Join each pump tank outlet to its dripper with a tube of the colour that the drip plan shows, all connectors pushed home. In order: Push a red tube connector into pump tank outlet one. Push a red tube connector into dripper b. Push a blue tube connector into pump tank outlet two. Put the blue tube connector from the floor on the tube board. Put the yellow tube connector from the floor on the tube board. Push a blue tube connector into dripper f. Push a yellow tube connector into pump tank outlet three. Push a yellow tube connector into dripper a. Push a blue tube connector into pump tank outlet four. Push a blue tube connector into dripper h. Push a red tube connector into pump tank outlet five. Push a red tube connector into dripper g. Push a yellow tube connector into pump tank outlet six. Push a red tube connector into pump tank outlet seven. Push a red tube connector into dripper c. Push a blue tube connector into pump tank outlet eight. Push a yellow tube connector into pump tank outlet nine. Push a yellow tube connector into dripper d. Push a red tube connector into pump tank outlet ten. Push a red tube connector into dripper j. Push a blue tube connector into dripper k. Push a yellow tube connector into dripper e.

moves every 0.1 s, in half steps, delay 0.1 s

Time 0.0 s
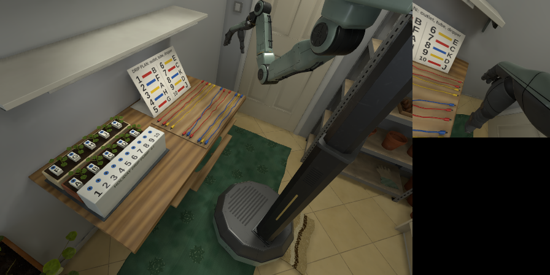C546 R554622567500600500429500571115t519487648i527625649m505626650r484626645e592621486

hold
Rm500498500
Ri497500500m500477498r500488501
Ri495500500m501448482r500451492
Ri493500499m502437455r502430465
Rm502456450r503442438
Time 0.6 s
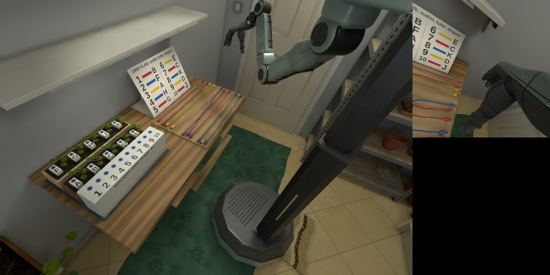C546 R554622567500600500429500571098t519487648i523624649m506583639r483589642e592621486

Rm502482466r503475446
Rr501496472
Rm500498492r500500492
Rm500499494
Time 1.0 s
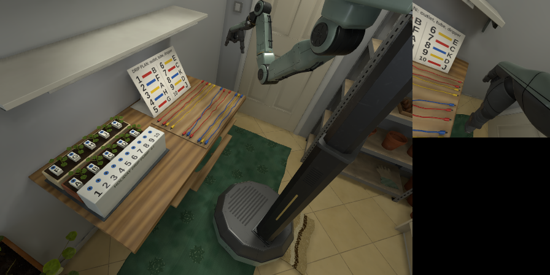C546 R554622567500600500429500571081t520487647i520621650m508553595r487549581e592621486

R526500485m500500496r500500499
R566498461502500499500
R586492441507500496500
R587486429511500491500
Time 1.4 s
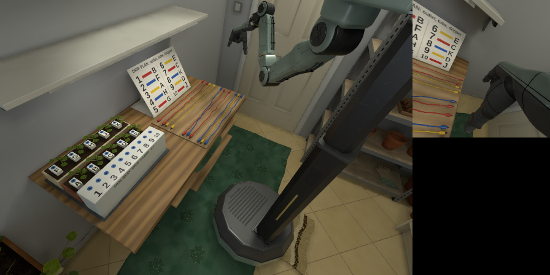C546 R563622562501600502429499571081t520487647i520621650m508553589r487548580e597626481

R575482424518500492500
R562480422525500495500
R555478422527498494500
R553478423527498492500
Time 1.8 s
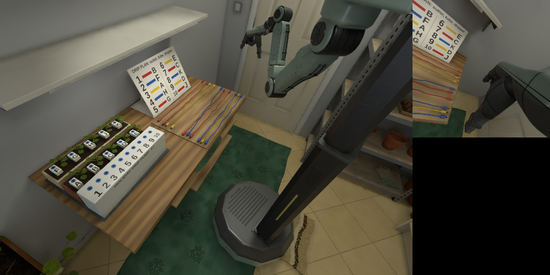C546 R579618546505598519429490570081t520487647i520621650m508553589r487548580e604636468

R554478424526498493500
R552478425521492497500
R551480431514486504500
R545484445507478512500
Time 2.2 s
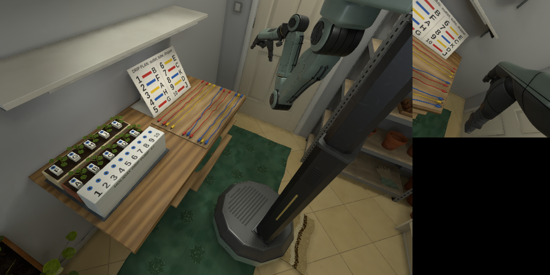C546 R591612530506592538426479564081t520487647i520621650m508553589r487548580e611642455

R537488459503476514500
R521492477500484509500
hold
R498500501
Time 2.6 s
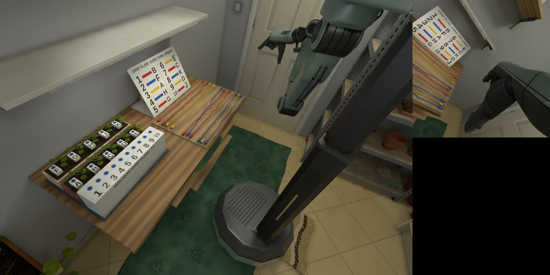C546 R597610522494591541420471553081t520487647i520621650m508553589r487548580e617643453

hold
hold
R502500499 B497500506
B492500515
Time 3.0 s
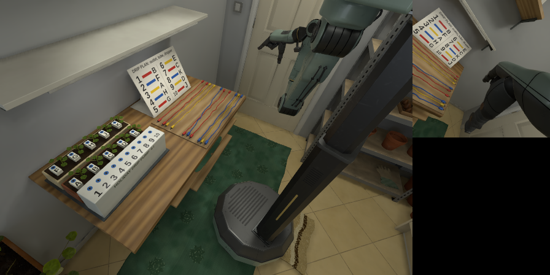C546 R596610522494591540420471553081t520487647i520621650m508553589r487548580e617643453

B487500526
R500498496 B482499536
B477499545
B473499551
